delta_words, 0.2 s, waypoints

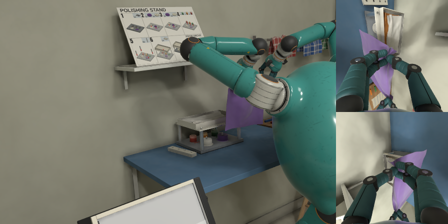R 449 219 1630, -37 71 59, 39 70 -60, 0, tips 0 5 143, 12 16 146, -12 12 145. L 288 219 1527, -36 72 59, -36 -69 62, 0, tips 0 -4 143, 12 -18 146, -12 -16 146. Base. Camera 558, -2 21 98, 100 7 0

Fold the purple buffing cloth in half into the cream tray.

R left 18 up 8 near 5 tipaway 2 tipleft 1t500504498i500494498m500498499 L left 18 up 8 near 4 tipaway 2 tipleft 1t500496498i500504499m500505499 B500500500
